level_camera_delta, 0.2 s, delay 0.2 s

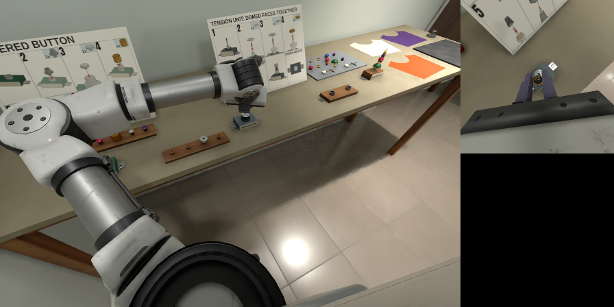R 51 393 538, 8 77 64, 99 0 -13, 19. Base. Camera 1351, 0 77 64, 100 0 0

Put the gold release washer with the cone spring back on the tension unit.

R502502510500500500481
